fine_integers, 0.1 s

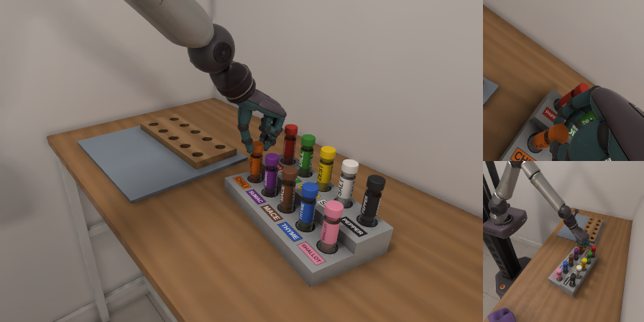R 631 38 117, 0 0 -100, 99 -11 0, 18, tips 15 28 124, 24 62 125, 6 61 125, -10 43 56, -22 42 51. Base. Camera 184 -438 435, 57 67 -48, 77 -64 2
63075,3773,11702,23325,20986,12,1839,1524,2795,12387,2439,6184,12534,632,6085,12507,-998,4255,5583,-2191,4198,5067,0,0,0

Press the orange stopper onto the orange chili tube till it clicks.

62947,3770,10650,23333,21002,-43,369,1928,6479,10796,2055,4190,11736,549,4373,11707,-1047,4202,5654,-2153,4200,5054,-2,-5,0
